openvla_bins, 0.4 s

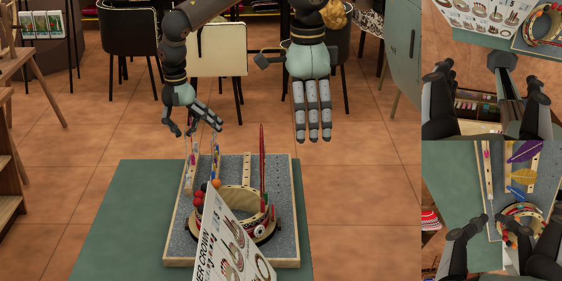R -76 -26 1657, 11 89 44, 99 -6 -12, 11, tips 0 -15 145, 23 102 129, 0 13 147, -23 102 129. L 177 -46 1111, 5 89 45, -5 -45 89, 126, tips 0 76 145, 23 -74 147, 0 -74 147, -23 -74 147. Base. Camera 1727, -5 -89 -45

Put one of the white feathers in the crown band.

128 128 128 128 128 128 0 128 132 128 128 128 128 128 123 128 128 128 128 128 128 128 128 128 128 255 128 128 128 128 128 128 128 128 128 128 128 128 128 128 128
